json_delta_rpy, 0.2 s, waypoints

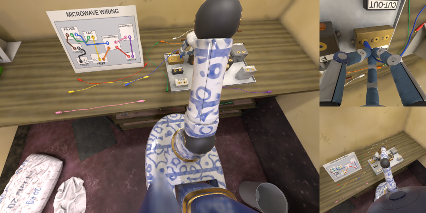R 569 -57 922, 20 44 -88, 38 79 48, 0, tips 0 -12 146, 6 2 149, -5 1 149. Base. Head -7 66. Camera -1 144 1455, 41 -5 -91, -12 -99 0

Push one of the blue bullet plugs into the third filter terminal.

{"arm": {"position": {"x": -0.4, "y": 0.6, "z": -4.3}, "rotation": {"roll": -5.0, "pitch": 2.6, "yaw": -0.1}, "thumb": {"thumb_x": 0.0, "thumb_y": 3.5, "thumb_z": -0.5}, "index": {"index_x": -6.5, "index_y": -2.0, "index_z": -5.0}, "middle": {"middle_x": 5.5, "middle_y": -1.0, "middle_z": -4.0}}, "base": {"forward": 0.0, "left": 0.1, "turn_left": 0.0}}
